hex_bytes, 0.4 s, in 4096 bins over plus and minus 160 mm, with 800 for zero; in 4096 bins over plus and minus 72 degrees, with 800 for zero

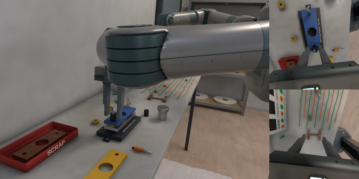R 159 227 1153, 0 100 0, 93 0 -37, 72. L -59 307 694, 0 100 0, 93 0 -38, 38. Base. Camera 1194, 2 29 96, 100 -6 0

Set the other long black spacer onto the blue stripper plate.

800800800800800800708822814684800800800B41800800800
